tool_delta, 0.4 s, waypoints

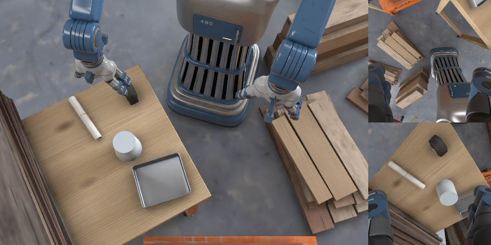R -240 959 437, -1 100 -4, 96 0 -29, 115, tips 0 -72 116, 15 70 117, -15 70 117. L 209 869 334, 0 100 0, -96 0 29, 115, tips 0 72 116, 15 -71 117, -15 -71 117. Camera 2056, -1 95 31, 100 1 0

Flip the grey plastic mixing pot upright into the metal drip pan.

R413578601499461499500 L500500500
